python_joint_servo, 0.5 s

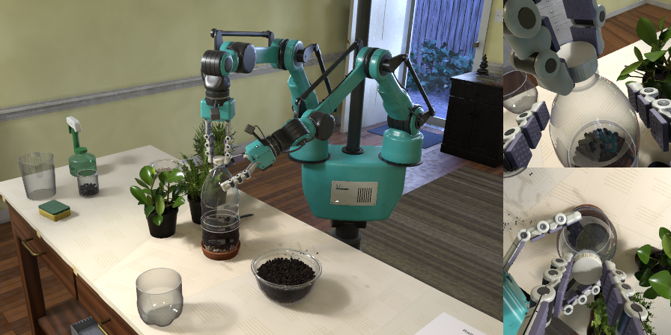R joints 25 40 82 0 90 165, 635 -464 306, 0 1 -100, -18 -98 -1, 32. L joints -41 47 116 40 34 134, 635 -462 236, 39 -81 -44, -90 -43 0, 89. Torso joints 238. Camera 1992 -286 833, -92 -6 -38, -7 100 1
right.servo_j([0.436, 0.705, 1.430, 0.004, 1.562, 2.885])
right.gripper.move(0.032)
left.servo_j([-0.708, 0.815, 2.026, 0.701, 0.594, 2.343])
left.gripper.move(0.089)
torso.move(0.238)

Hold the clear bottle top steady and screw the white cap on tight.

right.servo_j([0.434, 0.706, 1.430, -0.004, 1.563, 2.935])
right.gripper.move(0.047)
left.servo_j([-0.707, 0.818, 2.025, 0.701, 0.597, 2.344])
left.gripper.move(0.084)
